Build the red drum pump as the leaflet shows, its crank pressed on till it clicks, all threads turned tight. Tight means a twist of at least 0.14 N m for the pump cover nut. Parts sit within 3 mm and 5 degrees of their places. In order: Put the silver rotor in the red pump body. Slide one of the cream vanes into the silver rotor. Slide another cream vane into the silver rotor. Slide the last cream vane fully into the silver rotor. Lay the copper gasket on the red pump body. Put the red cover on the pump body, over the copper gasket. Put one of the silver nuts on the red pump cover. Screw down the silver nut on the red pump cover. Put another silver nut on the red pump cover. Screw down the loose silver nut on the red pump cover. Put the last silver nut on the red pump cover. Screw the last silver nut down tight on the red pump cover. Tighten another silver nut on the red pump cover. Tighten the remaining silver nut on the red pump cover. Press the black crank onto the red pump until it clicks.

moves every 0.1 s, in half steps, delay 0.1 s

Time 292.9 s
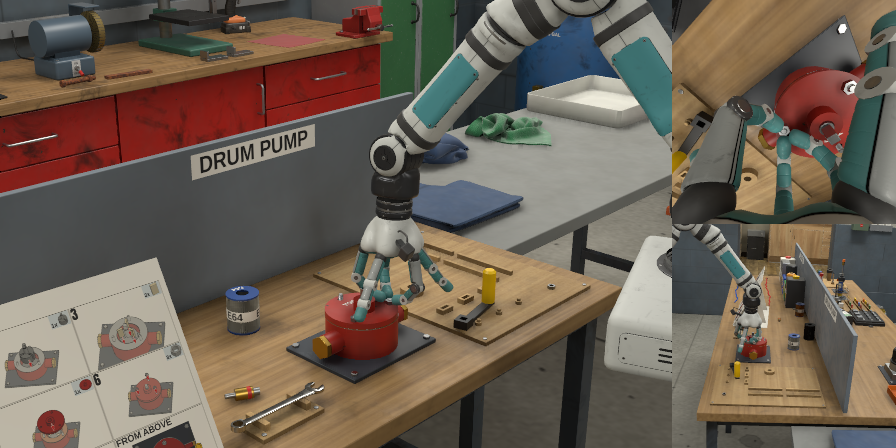C521 R522674622496600492429503570013t500486633i612463629m507512633r491512633l391465632e587539594

R504498500500526500500t500505500m498495500r503496500
R502498500502562500500t500501499m500499499r501500499
R502500500500586500500t500503496i499500501m498497496r502498497l498499498
R502502500500594500500t500504496i495502504m497497496r502497497l501500500
R502500500500594500500t500505496i494502505m497496497l502500502
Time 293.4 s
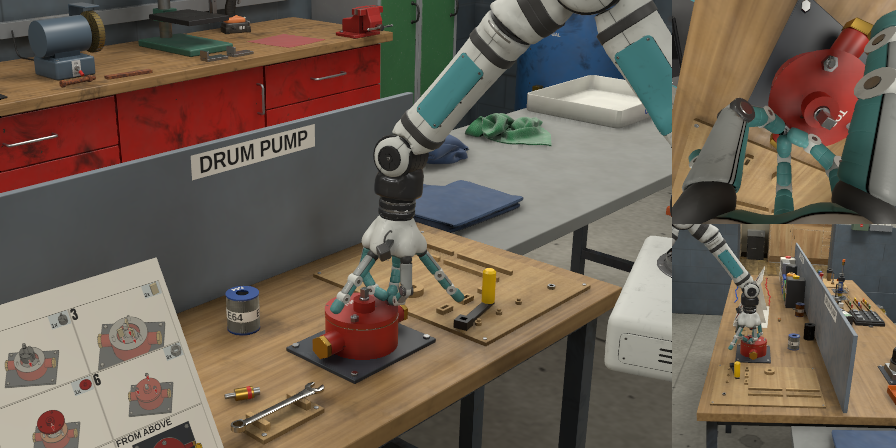C521 R522674622493600495471503596008t500488633i612464630m507509633r493510633l390464632e588538593

R502500498500592502500i494502505r502496497l503501502
R502500500500590500500t500506496i494502505m496496497r503495497l503501502
R502500500500588500500i494502505m496495496r503495496l503501502
R502500500502574500500t500507495i494502504r503494496l506502505
R502500500500542500500i494502504l506502504
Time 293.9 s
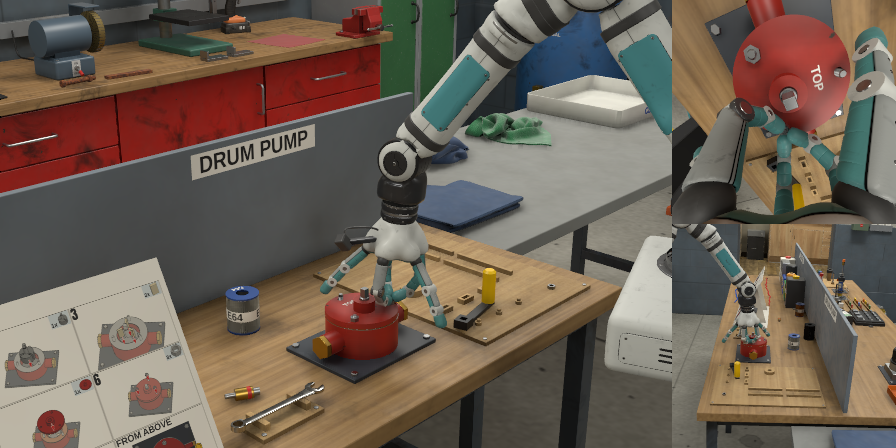C521 R522674622492600502553503585008t500488633i603467637m507509633r493510633l395466636e589537591

Rt500508494i493502504m495495495r504494495l506502504
Ri493502504
Ri493502504l506502503
Rt500505497i497501502m497496497r502496497l503501502
R502500500500498500500t500501499i502499499m499499499r501499499l499500500
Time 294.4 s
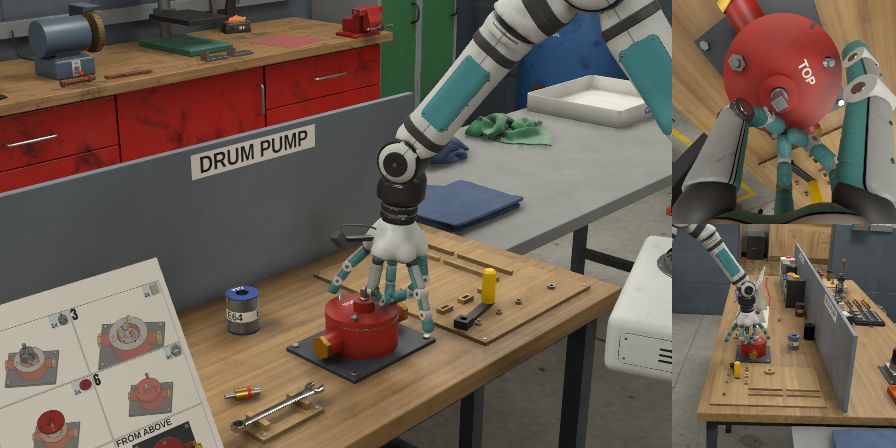C521 R522674622492600503563503578008t500488633i593470643m507509633r493510633l404469641e589537591

R502500500500486500500t500499500i505499497m500501500r500501500l497499498
R502500500500452500500m501501500r499501500
R502500500500424500500t500498500m501501500
R502498502500414500500t500498500m501501500r499502500
R502498502500412500500m501501500r499501500
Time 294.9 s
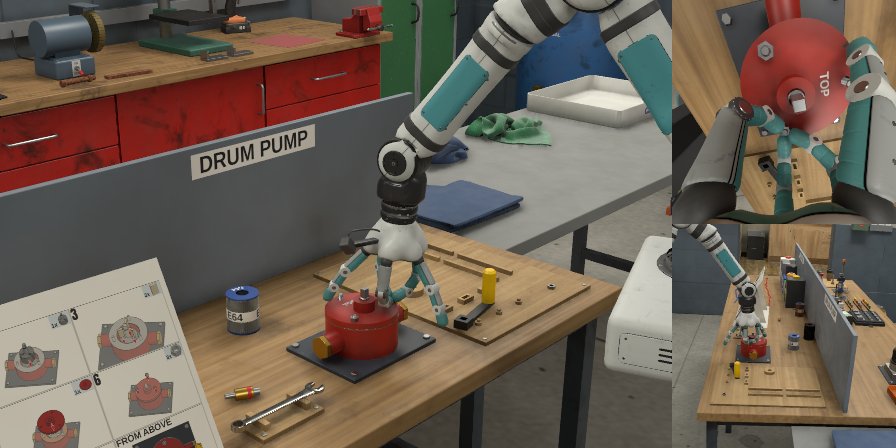C521 R521674622492600500526502596011t500486633i598469641m508511633r492511633l402468640e589537591

R504498502500408500500
R502498500498406500500i507497496l493498496
R502498502498406500500i510496493l491497494
R502500502500410502500i511496492l489496492
R502500500500442502500i505498495l494498495
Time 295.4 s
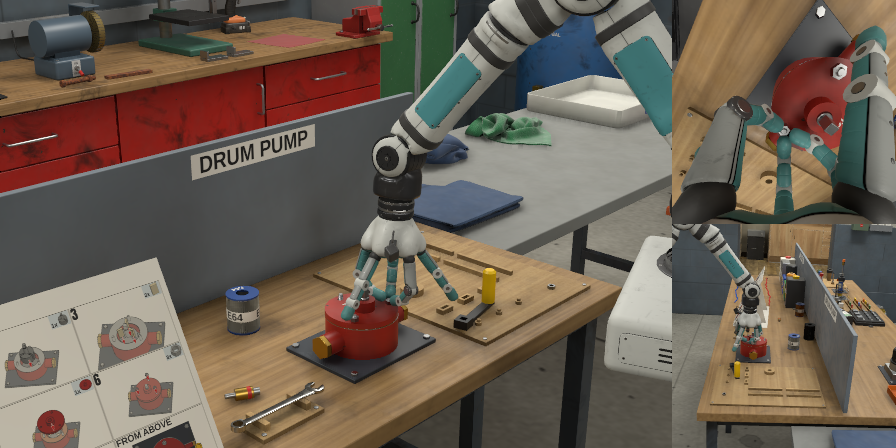C521 R522674622495600493442503582013t500485633i606466635m509512633r491512633l394466635e588539593

R502498500500478500500l494498494
Ri504499497l496499496
Ri505498495l497499497
Rt500502500i506498494m500498500r501498500
R502498500500502500500t500505500m498495500r503496500l496499496
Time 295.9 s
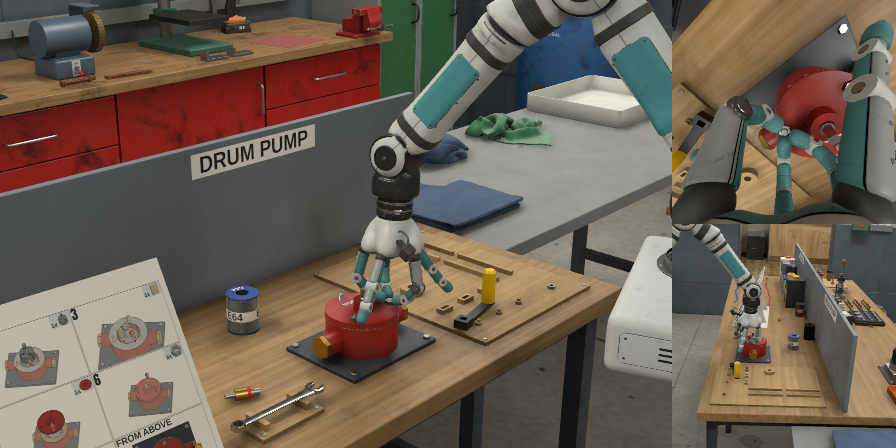C521 R522674622496600492429503570013t500485633i608465634m508513633r491512633l391465633e587539594

R502498500500508500500t500505500r503496500
R502498500500540500500t500505499m500499499r503495499
R502500500500576500500t500503497i504499496m499497497r502498497l497499497
R502500498500592500500t500504496i502499498m497496496r502497496l499499499
R502500498500594500500i501500499m497496497l501500500
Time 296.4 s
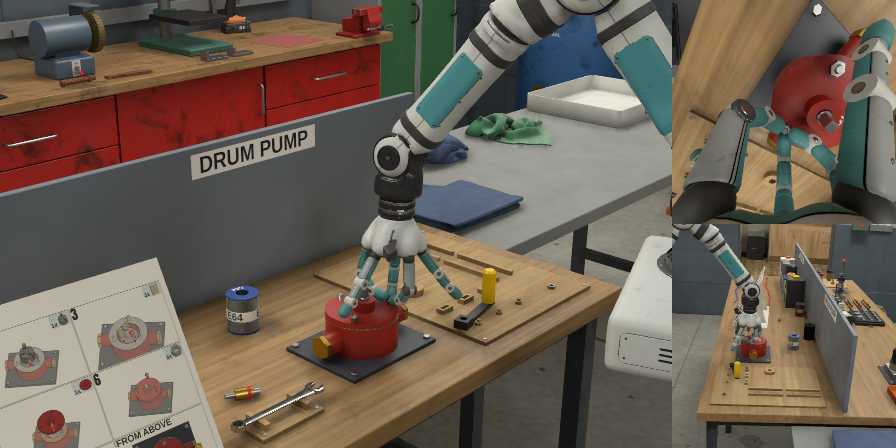C521 R522674622494600494461503592009t500488634i608465633m508510633r493510634l391465633e588538593

R502500500500592500500t500505496i499500501l502500501
R502500500500590500500i498501501r503496497l503501502
R502500500502588500500t500506495i498501502m496496496r503496496l502501501
R502500500502586500500i497501502m496495496r503495496l501500500
R502500500500564502500t500507494i494502504l499500500
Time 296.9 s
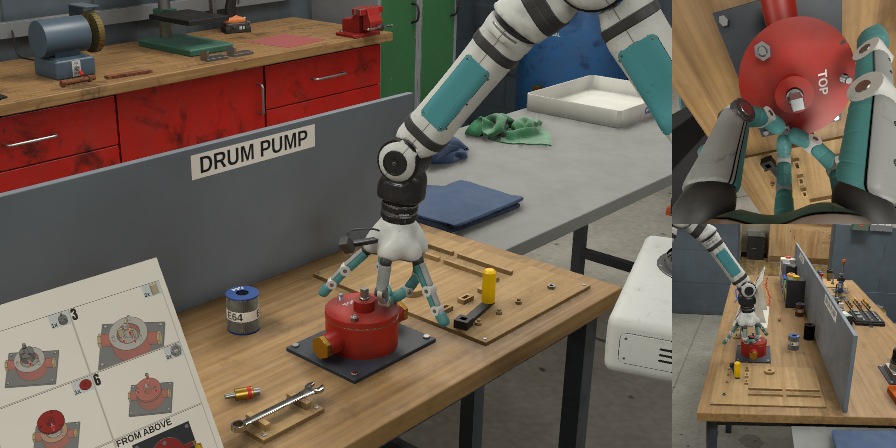C521 R522674622492600502545502589009t500488633i605466636m508510633r493510633l399467639e589537591

R502500500500528502500i496501503m495494495r504494495l499500499
R502500500500506500500
Ri502499499l501500501
Rr503495496l504501503
Rt500503497i499500500m498497498r502497498l502501502
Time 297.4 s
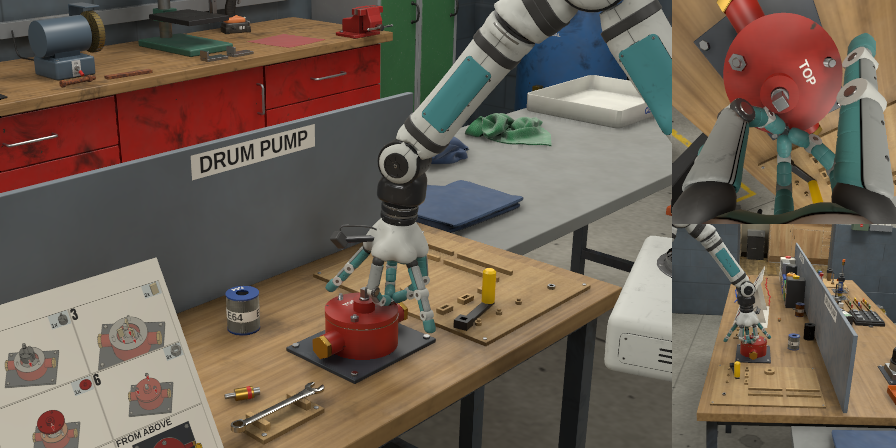C521 R522674622492600503562502578009t500488633i600467640m508510633r493510633l399467639e589537590

R502500502500498500500t500499500m500499500r500499500l500500499
R502500502500474500500m500501500r500501500
R502500502500440500500t500499500m501501500r499501500l496499497
R502498502498418500500t500499500m501502500r499502500l496499497
R502498500498412500500t500498500i501500500m502502500r499502500l494498496
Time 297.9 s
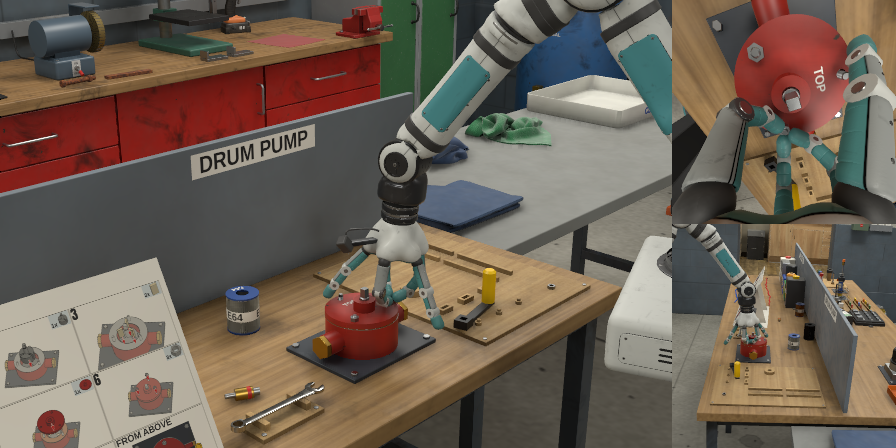C521 R522674622491600501536502593010t500487633i598468640m508511633r492510633l402468641e589537591

R502498502500410500500m501501500l496499497
R502498502500408500500i504499498
R502498502500406500500i506498496l496499497
R502498500500406500500m499500500l493497494
R502500500500420500500i505499496l492497493
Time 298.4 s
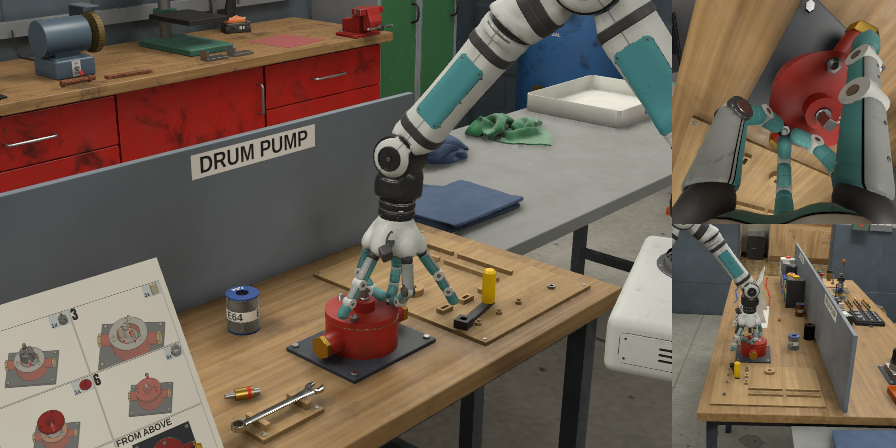C521 R522674622494600494451503587014t500485633i603466638m509512633r491512633l397467638e588538593

R502500500500456500500i507498494l492497493
Ri507498494l494498495
R502498500m501499500
Ri503499497
Rt500503500i502499498m499496500r502497500
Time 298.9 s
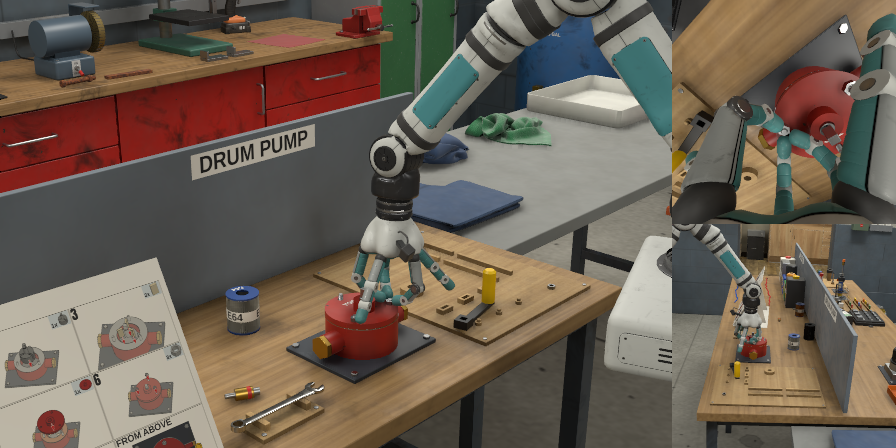C521 R522675622496600493429503570013t500485633i611464631m507513633r491512633l387463629e587539594

R502498500500504500500t500505500m498495500r503496500
R502498500500520500500t500505500m498495500r503496500
R502498500500554500500t500501499m500498499r501499499
R504500500500582502500t500503496i499501501m498497496r502497496
R502502498500594502500t500504496i497501503m497497496l503501503
R502500498500594500500i495502504r502496497l504501504
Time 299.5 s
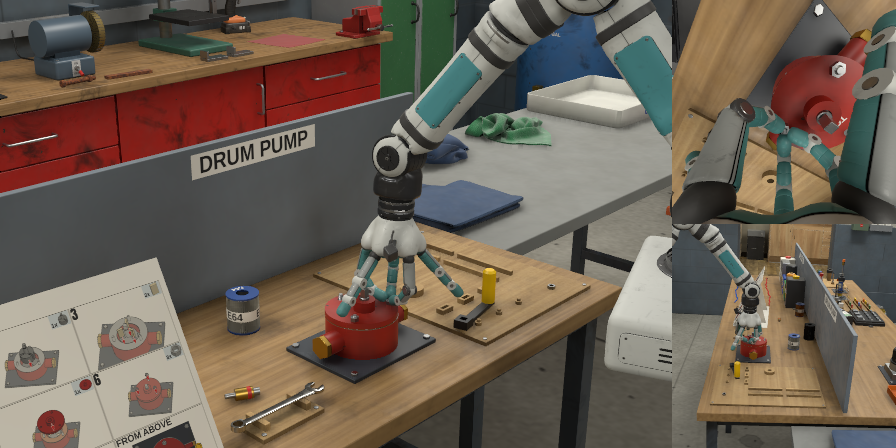C521 R522674622494600495459502591009t500488633i613463629m508510634r493510633l388463630e588538593

R502498500500592500500t500505497i494502505m496496497l505502505
R502498500500590500500t500506496i494502505m496495496r504495497l505502504
R502498498500588500500i494502505m495495496l505502504
R502500500500580500500t500507495i494502505m495495495r504495496l504501503
R502500500500548502500i494502504m494494494r504494495l502500501
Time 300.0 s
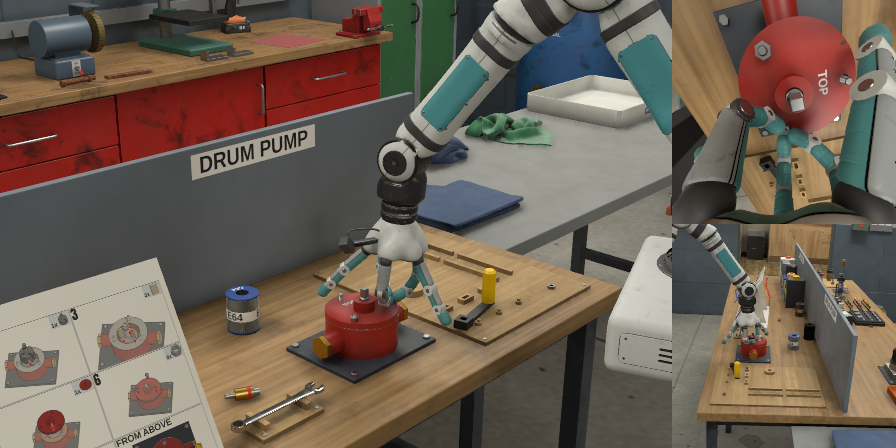C521 R522674622492600501544502590009t500488633i605466636m507510633r493510633l396466637e589537591

R502500500500516502500t500508494i495502504r505494495l501500500
hold
Ri496501503l498500499
Rt500506496i498500501m495495496r504495497l497499498
Rt500502499i501500499m498498499r501498499l498499499
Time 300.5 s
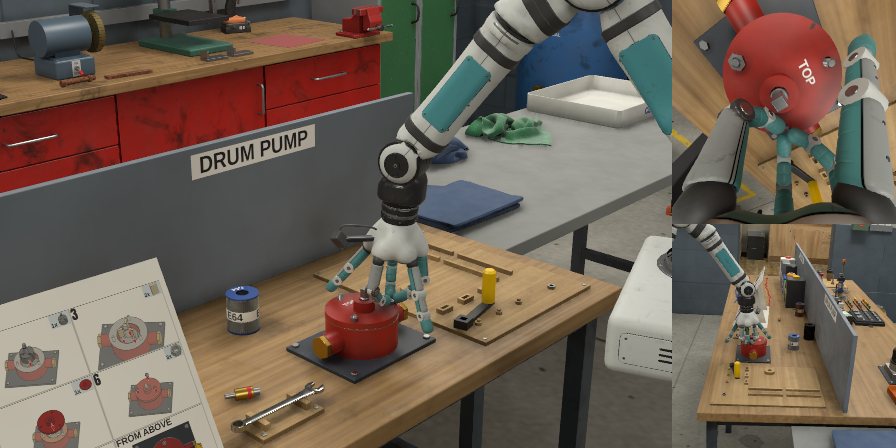C521 R522674622492600503562503578008t500488633i599468641m507510633r493510633l403468642e589537590

R502500500500492500500t500499500m500501500r500501500l501500500
R502500500500460500500i504499497m501501500
R502500500500428500500t500498500r499501500
R502500502500416500500t500498500i503499498m501501500r499501500
R502498502500412500500t500498500m501502500r499502500l495498497
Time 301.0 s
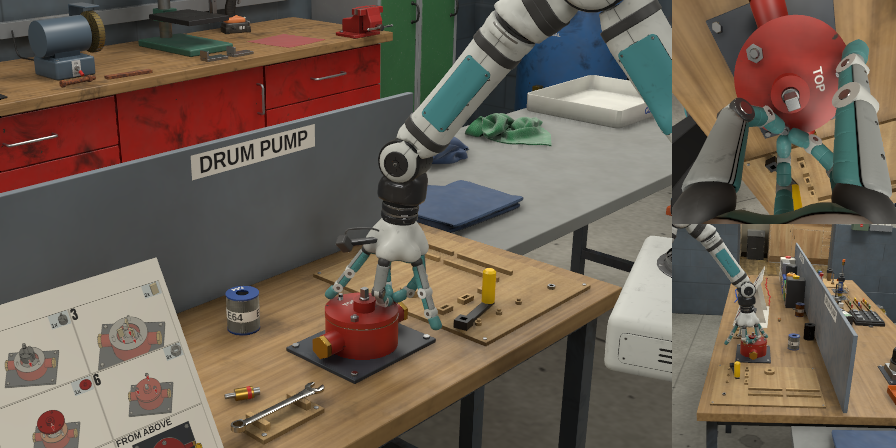C521 R522674622491600501537502593011t500487633i596469643m508511634r492511633l406469644e589537591

R502498502500408500500r499502500
R502498502498406500500i507498495m501501500r500501500l490497493
R502498502498406500500i513496490m500500499l487496491
R502498500500406500500i511496491m500499499r501499499l491498494
R502500500500434500500t500500499l488496490
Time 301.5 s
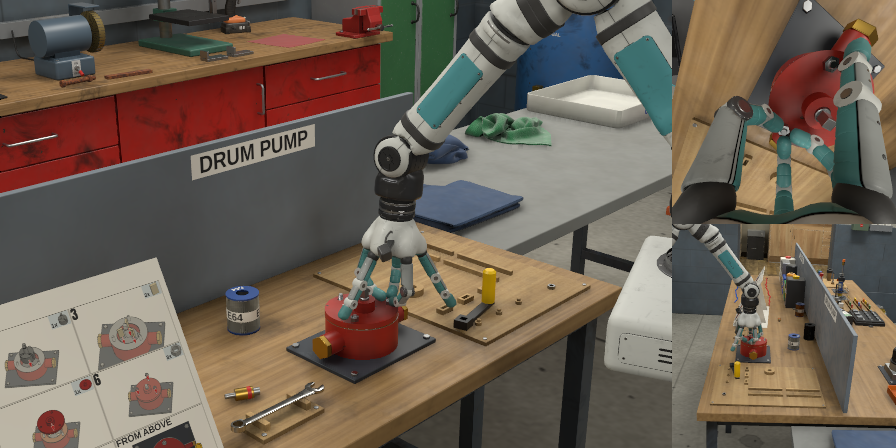C521 R521674622494600493453503588014t500485633i598469641m509513633r491513633l400467640e588539593

R502498500500474500500i512496490l492498493
R502498500i511496490
Rl497499497
Ri505498496m501499500l498499498
Rt500504500m499496500r502497500
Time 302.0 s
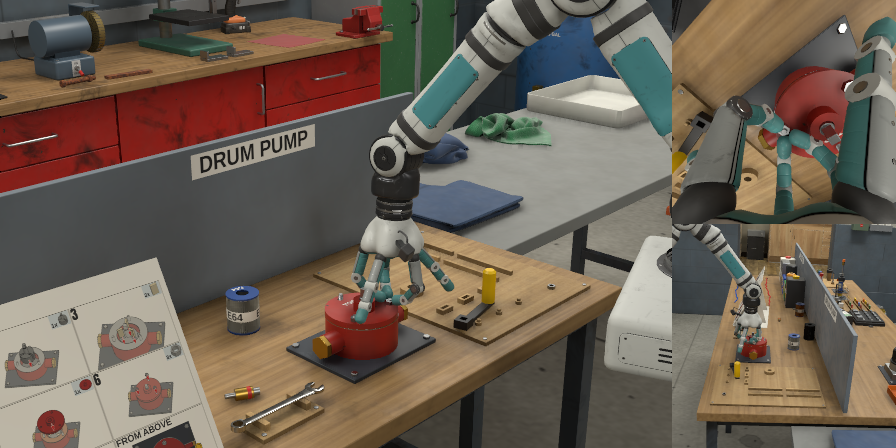C521 R522675622496600492429503571013t500485632i610464632m508512633r492512632l389464630e587539594

R502498500500504500500t500505500m498495500r503496500
R502498500500532500500
R502498500500568500500t500499500m497495500r500500499
R504500500500590500500t500503498m498498498r501497498
R504502500500594500500t500505496i496502504m496497496r503495496l504501504
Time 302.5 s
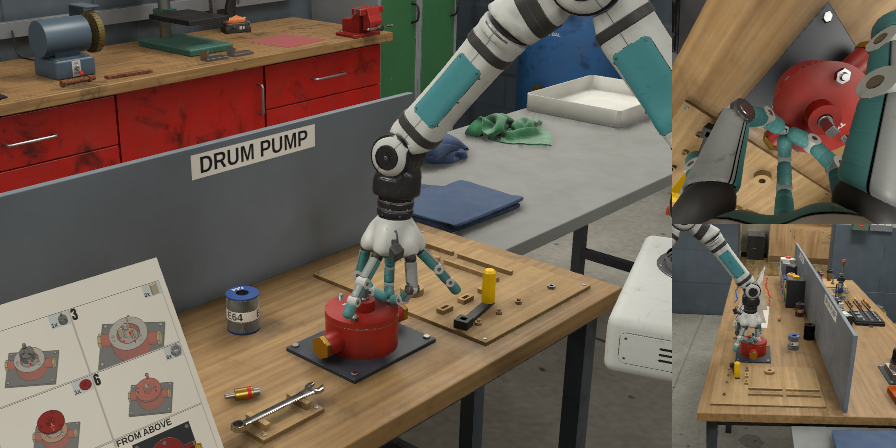C521 R521674622494600493450503586008t500488634i613463629m507509634r493511634l387463629e588539593

R506502498500592500500t500508494i494502505m495496494r504494495l506502505
R504500498500592500500i494502505l506502505
R504500498500590500500i494502505l506502505
R504500498500588500500i494502505l506502505
R504500498500570500500i494502505l506502505
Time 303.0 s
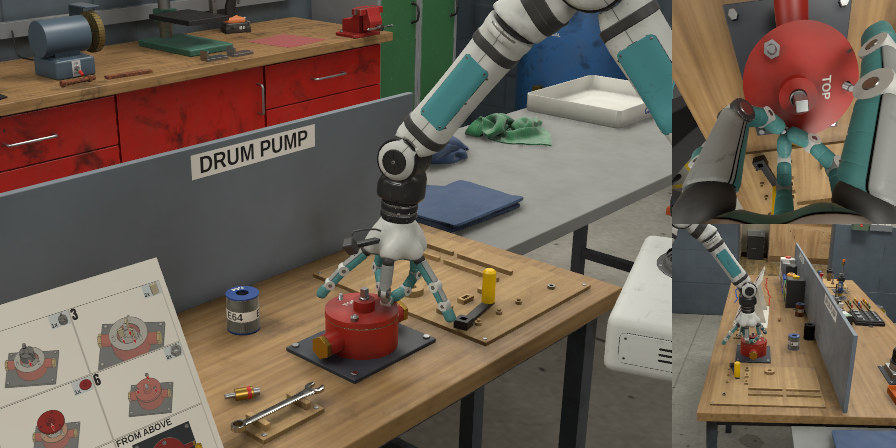C521 R521674622491600500534503594008t500488633i607465634m508509634r493511633l394465635e589537591

R504500498500536500500i494502504l506502504
Ri494502504l505502503
Ri493502504
Ri493502504l505502503
Rt500504497i498501501m497497497r502496497l502501501
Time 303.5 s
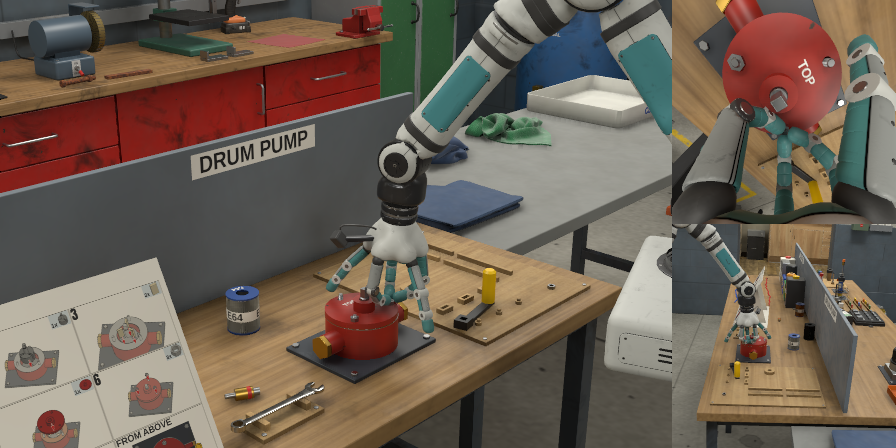C521 R522674622492600503563503578008t500488633i598468641m508509634r493511633l402468641e589537591

R502500500500498500500t500501500i503499498m500499500r500499500l499499499
R502500500500480500500t500499500m500501500r500501500
R502500500500446500500i504499498m501501500r499501500
R502500500500422500500t500498500m501501500r499502500
R502500502500414500500t500498500m501501500l499500500
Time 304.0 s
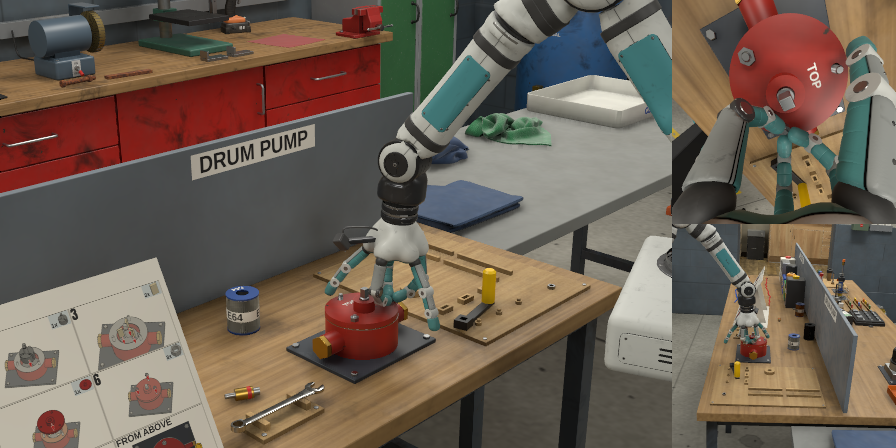C521 R522674622491600501546503589010t500488633i598468640m508510634r493511633l402468640e589537591

R502498502500410500500t500498500m501502500
R502498502500408500500
R502498500500406500500i504498497l496499497
R502498500500406500500i509497493r500499500l491497493
R502498502498414500500i510496492m499500499l490497492
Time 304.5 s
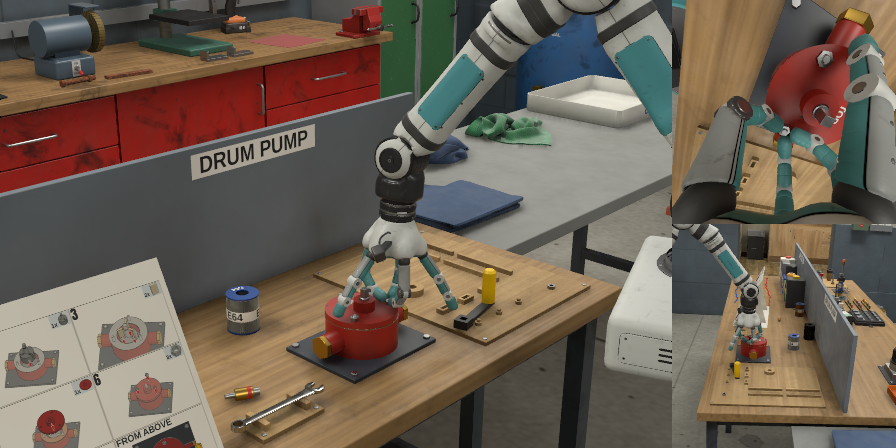C521 R522675622494600495462502593014t500485633i600468640m510512634r492513633l400467640e588538593

R502500502498450500500i509497493l491497493
R502498502500484500500i506498495l494498495
hold
R502498498m501499500
Ri501500499l499500499
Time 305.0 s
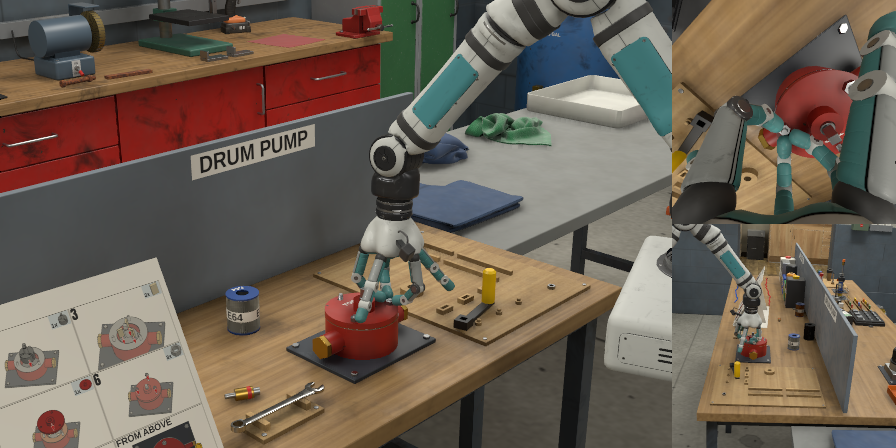C521 R522675622496600492429503570013t500485633i611464631m508512633r492512633l389464630e587539594

Rt500501500r500499500
Rt500504500m499496500r502496500
R502498500500504500500t500505500m498495500r503495500
R502498500500530500500t500505500
R502500500500566502500t500500499m497495499r501500498
R502502500500588502500t500503497m499498498r503497497
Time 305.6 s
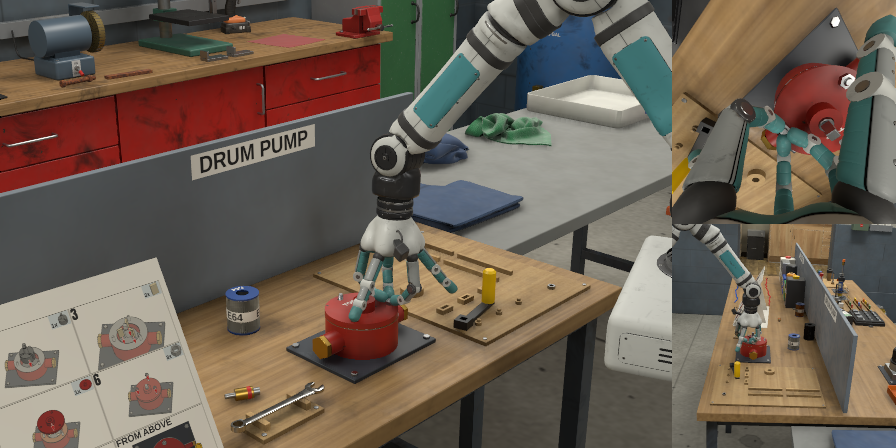C521 R522674622495600493442503581008t500488634i610464632m507510634r492510635l390464631e588539594

R502502500500594500500t500505495i500500499m498497496r504495495l500500499
R504502498500594498500t500506496i498500501l502500501
R502500498500592500500i497501503m496497496l503501503
R502500498500590500500t500507496i498501502r503494496l503501502
R502500498500588500500i498501501m495496496r503493496l502501502
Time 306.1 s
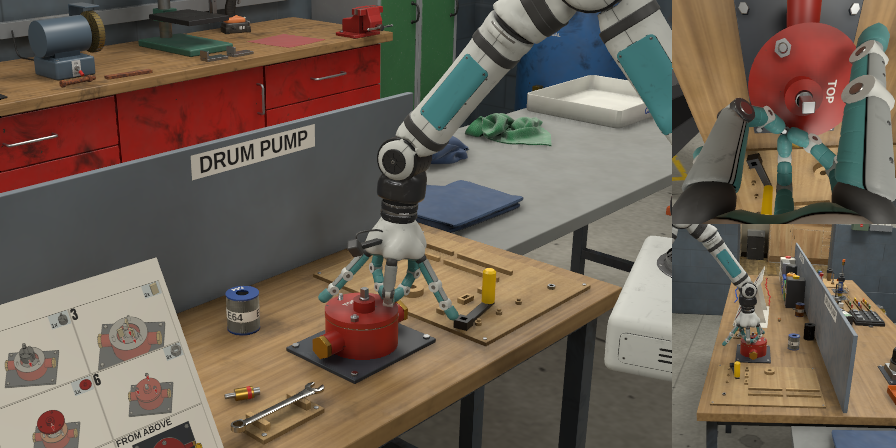C521 R522674622491600499525503597008t500488633i606466636m508509633r493511633l394465635e589537592

R502500498500572500500t500507495i497501502m495495495r504492495l503501502
R502500500500538500500t500508494i497501502l506502504
Ri494502504m494494494r504491494
R502500500502502502500i494502504l506502504
Ri493502504l506502504
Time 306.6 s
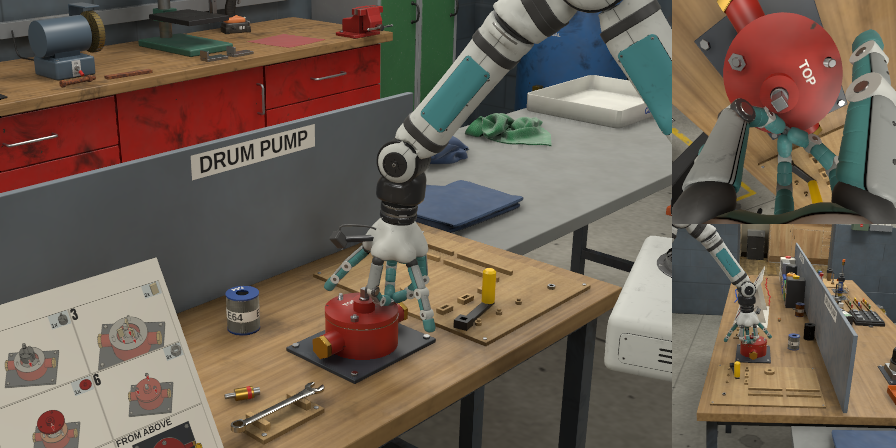C521 R522674622492600503562503578008t500488634i601467639m508510633r493511634l400468640e589537591

R502500500500500500500i494502504l506502503
Ri494502503
hold
Rt500505497i499500501m496497497r502494497
R502500500500498500500t500501499i503499499m499499499r500499499l499500500
R502500500500482500500t500499500i503499498m500501500r500501500
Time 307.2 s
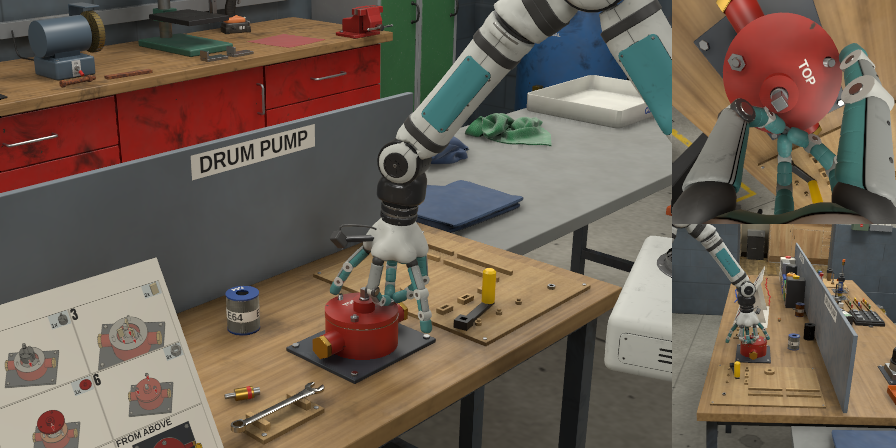C521 R522674622492600503562503578008t500488634i592470644m508510634r493511634l407470643e589537590

R502502500500450500500m501501500r499501500
R502500500500424500500t500498500m501501500
R502500502500414500500t500498500m501501500r499502500
R502500502500412500500t500497500m502502500r499502500
R502498502498408500500t500498500m502502500
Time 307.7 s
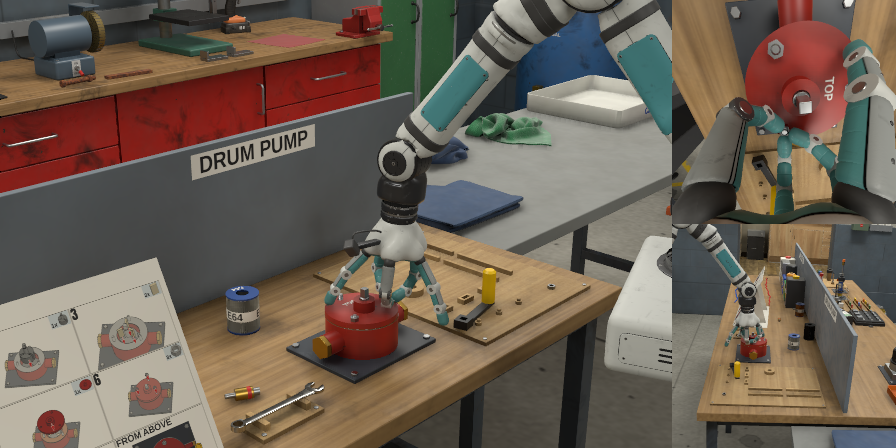C521 R521675622492600499516502599012t500486633i595469642m508511634r492512634l406470643e589537592

R502498502498406500500i503499499l497499498
R502498502500406500500i509497495m500500499r500499499l490496493
R502498500500412500500t500501499i512496492m499499499l487496491
R502498500500446500500i510497493l488496491
R502498502500482502500l490497492
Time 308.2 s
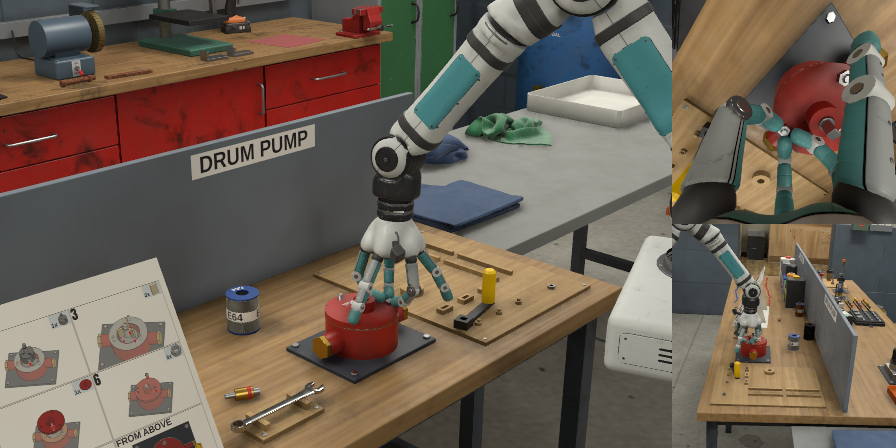C521 R522675622496600493435503576015t500485633i603466637m510512633r491513633l398467638e587539594

Ri504499496
R502498498500500500500i504499496
Rt500502500i504498496m500498500r501498500l497499498
R502498500500502500500t500505500m498495500r503495500
R502498500500510500500t500505500i502499498
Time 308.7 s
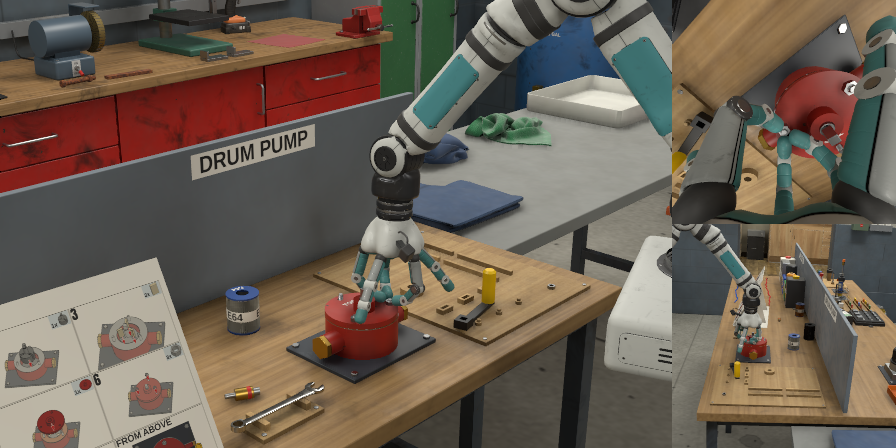C521 R522675622496600492429503571013t500486633i611464631m507512632r492512633l388464630e587539594

R502498500500542500500t500501500m498495500r503495499
R502500500500576500500t500502498m499498498r501498498
R502502500500592500500t500504496i497501503m497497496r502497496l503501502
R502502498500594500500t500505496i495502504m498498496l504501504
R502500498500592500500i494502505m497498497l506502505
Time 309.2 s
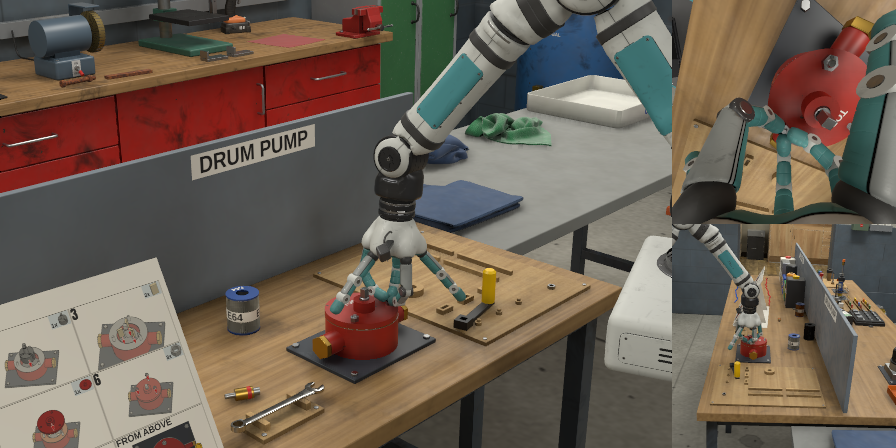C521 R522674622493600495471503596008t500487633i612463629m507509633r493510634l388464630e588538593

R502498500500590500500i494502505m497497497r503496497l506502505
R502498500500588500500t500505496i495502504r503495496
R502498500500586500500t500506496i494502505m496496496l502501502
R502498500502560500500i494502504r504494496l499500500
R502498500502524500500t500507495i494502504m495495495r504494495l499500499
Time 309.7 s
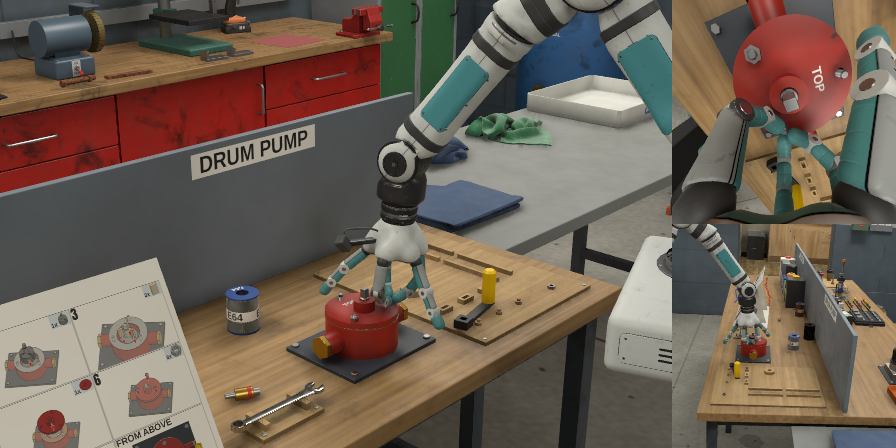C521 R521675622492600502553503584009t500488633i604466637m507510633r493510633l399467639e589537591

R502498500500506502500i494502504r504493495l501500501
Ri493502504l503501502
Rr504494495l504501503
R502498500500498500500t500503498i499500500m498498498r502497498l501500501
R502498500500496500500t500499500i504499498m501500500r500501500l498499499
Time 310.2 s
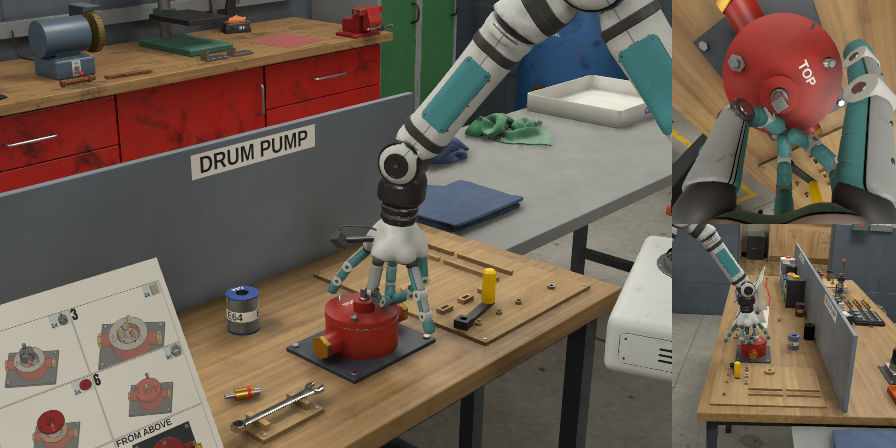C521 R521675622492600503563503578009t500488633i594469642m507510633r493510633l400468640e589537590

R502500500500472500500
R502500502500438500500m501501500r499501500
R502498502500418500500t500498500r499501500l499500499
R502498502500412500500t500498500m501502500r499502500
R502498502500410500500
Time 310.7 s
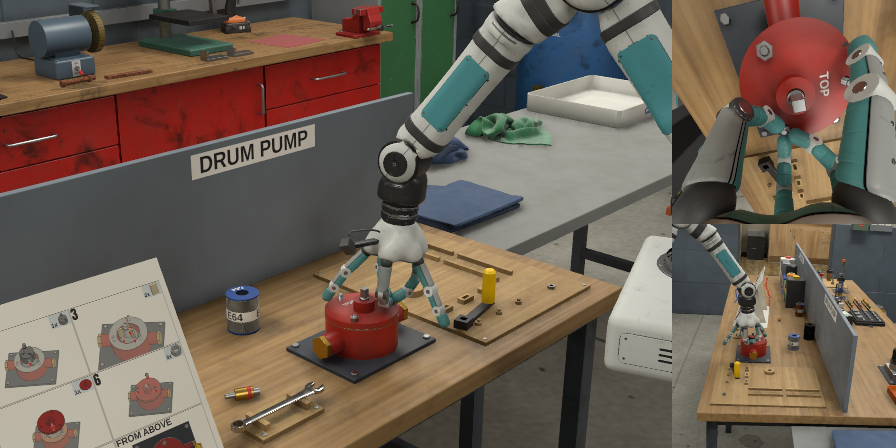C521 R521675622491600500527502596011t500487633i599468640m508511633r492511633l399467639e589537591

R502498502498406500500i502499499m500501500l498500499
R504498500498404500500i508497494r500500499l494498495
R502500500500406500500i510497492l492497493
R502500500500424500500i510497492r500499500l493497494
R502498500500462500500i507498494r500499500l492497493
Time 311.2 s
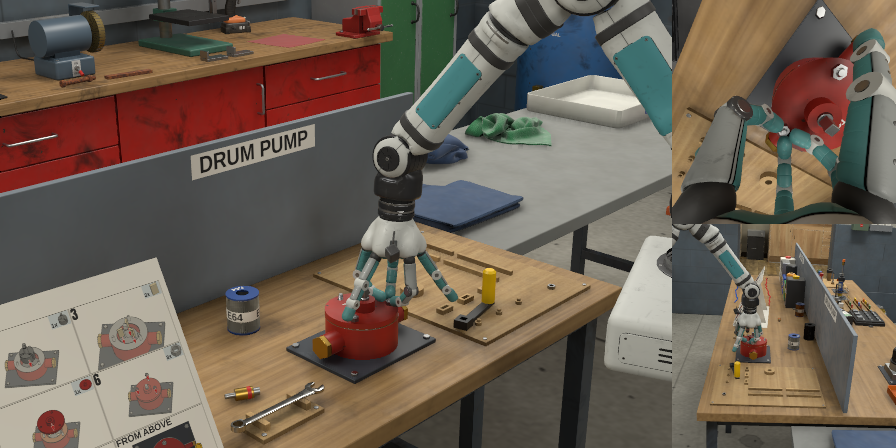C521 R522675622495600493442503581014t500485633i604466636m509512633r492513633l395466636e588539593

R502498502500490500500i505498496m500499500
hold
R502498500m501498500
Rt500504500m499496500r502497500l499500499
R502498500500504500500t500505500m498495500r503496500
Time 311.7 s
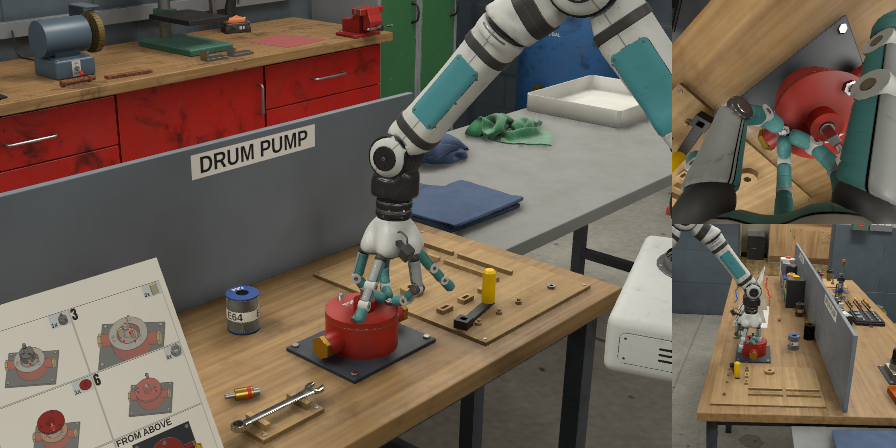C521 R521675622496600492429503570013t500486633i613463629m507512633r492512633l388463630e587539594

R502498500500522500500t500505500m498495500r503496500
R504498500502558500500t500501499m500498499r501499499
R504500498502586500500t500504496i499501501m498497496r502497496l500500499
R502502498500594502500i497501503m497497495l502500501
R502500500500594502500i496501504m496497496l503501502
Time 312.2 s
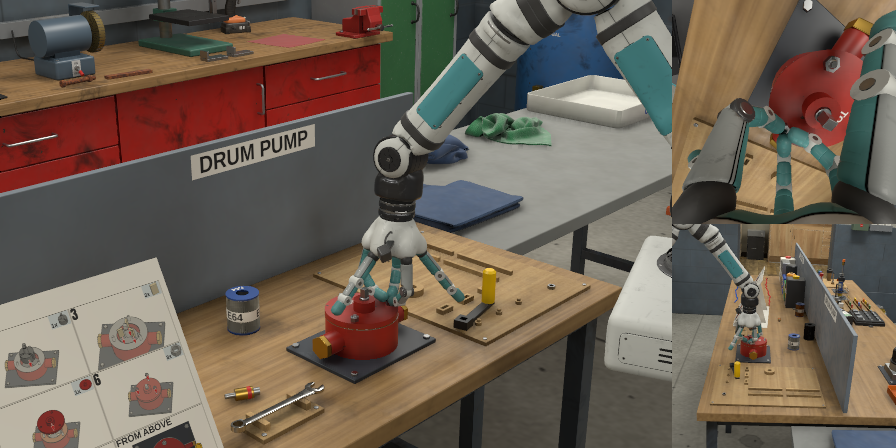C521 R522674622493600495470502595008t500488633i612464630m508510633r493510633l390464632e588538593

R502498500500592500500t500505497i495502504l502501502
R502498500500588500500t500505496i495502504m495496496r503496497l501501501
R502498500500586500500t500506496i495502504l501500501
R502498500500578500500t500506495i494502505m495495495l502501502
R502498500500546500500i494502504m494495495r504495496l503501502
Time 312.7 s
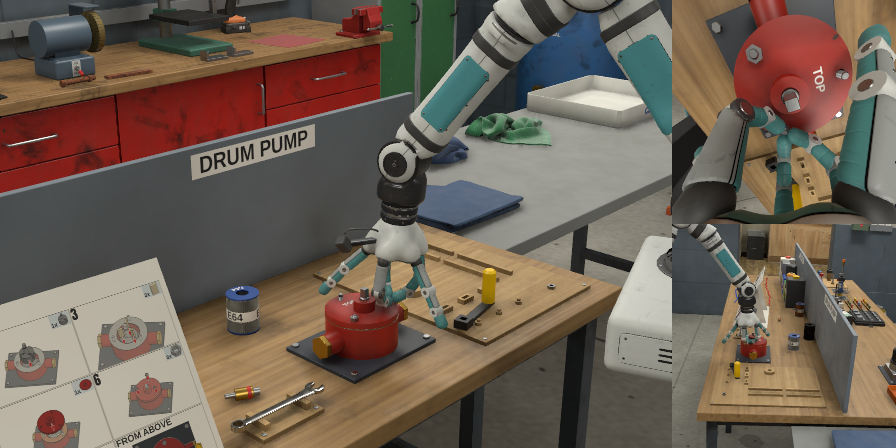C521 R521675622492600502551502586009t500488633i605466636m508510633r493510633l395466636e589537591

R502498500500516502500t500507495i494502504l503501502
Rt500506495l502501502
Rt500505496i494502503m495496496r503496497
Rt500504497i496501502m496497497r502497498l499500499
R502500500500498500500t500501499i501500500m499499499r501499499
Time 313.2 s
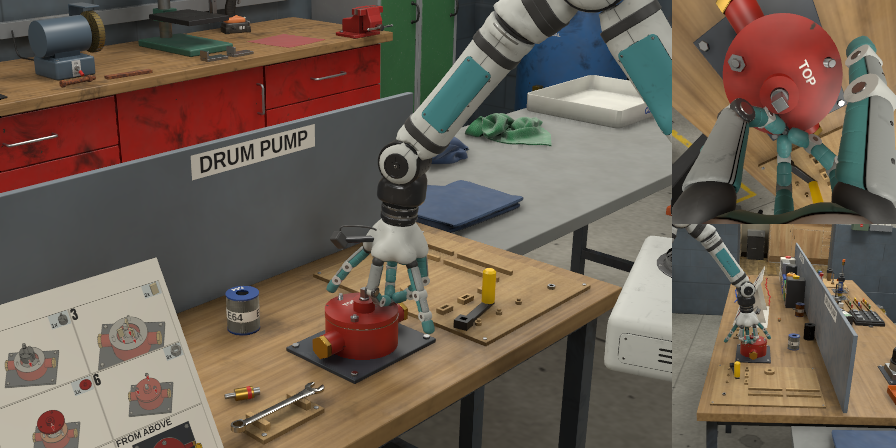C521 R521675622491600503563503578009t500488633i596469641m508510633r493510633l400468640e589537590

R502500502500488500500t500499500i504499498m500501500r500501500l501500500
R502498502500458500500m501501500l503501502
R504498502500428500500t500498500r499501500
R504498500500414500500t500498500i504498497m501501500r499501500l498499499
R502500502500410500500i508497494l491497494
